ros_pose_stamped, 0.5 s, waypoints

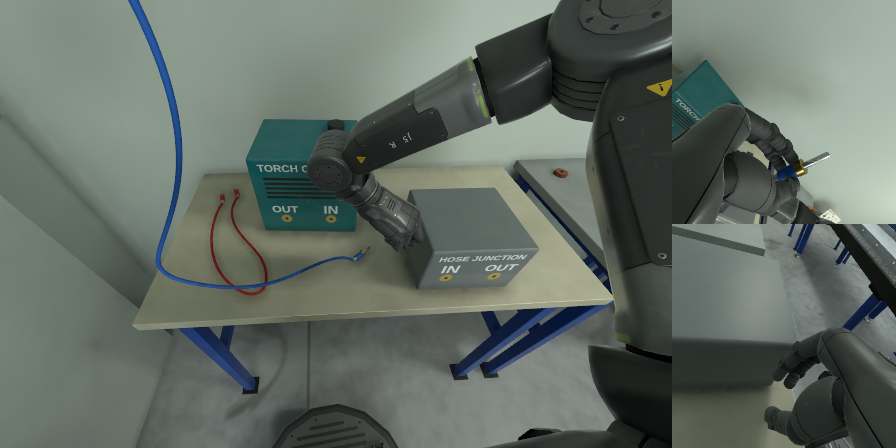R 409 -185 159, 21 -17 -96, -56 -83 2, 26, tips 15 26 124, 23 67 125, 6 68 125, -10 40 66, -21 39 60. L 329 108 605, 14 -99 10, -94 -10 34, 10, tips 13 -33 124, 23 -57 125, 6 -59 124, -10 -43 56, -22 -41 51. Base. Head -9 46. Camera 80 -10 562, 68 -11 -73, -15 -99 0
right_pose: {position: {x: 0.4091, y: -0.1850, z: 0.1590}, orientation: {x: 0.948, y: -0.288, z: 0.125, w: 0.050}}
right_gripper: {position: 0.0261}
right_thumb: {thumb_x: 0.0146, thumb_y: 0.0264, thumb_z: 0.1244}
right_index: {index_x: 0.0233, index_y: 0.0674, index_z: 0.1252}
right_middle: {middle_x: 0.0061, middle_y: 0.0677, middle_z: 0.1253}
right_ring: {ring_x: -0.0097, ring_y: 0.0401, ring_z: 0.0661}
right_little: {little_x: -0.0215, little_y: 0.0391, little_z: 0.0596}
left_pose: {position: {x: 0.3291, y: 0.1078, z: 0.6055}, orientation: {x: 0.574, y: -0.345, z: 0.467, w: 0.577}}
left_gripper: {position: 0.0095}
left_thumb: {thumb_x: 0.0135, thumb_y: -0.0335, thumb_z: 0.1241}
left_index: {index_x: 0.0233, index_y: -0.0572, index_z: 0.1248}
left_middle: {middle_x: 0.0063, middle_y: -0.0588, middle_z: 0.1242}
left_ring: {ring_x: -0.0100, ring_y: -0.0431, ring_z: 0.0558}
left_little: {little_x: -0.0218, little_y: -0.0415, little_z: 0.0507}
base: {forward: 0.0000, left: 0.0000, turn_left: 0.000}
head: {pan: -0.151, tilt: 0.798}

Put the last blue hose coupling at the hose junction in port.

right_pose: {position: {x: 0.4112, y: -0.1244, z: 0.0978}, orientation: {x: 0.927, y: -0.375, z: 0.024, w: 0.011}}
right_gripper: {position: 0.0263}
right_thumb: {thumb_x: 0.0147, thumb_y: 0.0261, thumb_z: 0.1245}
right_index: {index_x: 0.0233, index_y: 0.0676, index_z: 0.1252}
right_middle: {middle_x: 0.0060, middle_y: 0.0681, middle_z: 0.1257}
right_ring: {ring_x: -0.0097, ring_y: 0.0401, ring_z: 0.0662}
right_little: {little_x: -0.0214, little_y: 0.0391, little_z: 0.0597}
left_pose: {position: {x: 0.3346, y: 0.1182, z: 0.5947}, orientation: {x: 0.579, y: -0.343, z: 0.460, w: 0.580}}
left_gripper: {position: 0.0000}
left_thumb: {thumb_x: 0.0160, thumb_y: -0.0533, thumb_z: 0.1171}
left_index: {index_x: 0.0213, index_y: -0.0477, index_z: 0.1213}
left_middle: {middle_x: 0.0057, middle_y: -0.0497, middle_z: 0.1199}
left_ring: {ring_x: -0.0101, ring_y: -0.0433, ring_z: 0.0557}
left_little: {little_x: -0.0211, little_y: -0.0406, little_z: 0.0514}
base: {forward: 0.0002, left: -0.0002, turn_left: 0.000}
